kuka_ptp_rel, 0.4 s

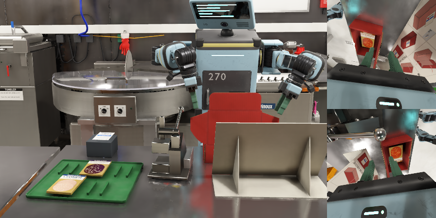R joints 109 20 -92 49 105 -89 -61, 620 -170 1116, 0 21 -98, -100 -2 -1, 42. L joints 97 27 -72 55 99 -89 -59, 613 177 1094, 1 -42 -91, 100 3 -1, 41. Torso joints 501. Base. Camera 2194 -175 1493, -97 -8 -24, -8 100 -1

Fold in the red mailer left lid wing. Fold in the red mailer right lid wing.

R: PTP_REL {A1 -4.31, A2 0.63, A3 0.05, A4 3.52, A5 -2.52, A6 4.49, A7 2.36}
L: PTP_REL {A1 -3.65, A2 -1.42, A3 -0.29, A4 1.12, A5 -1.97, A6 3.74, A7 0.93}
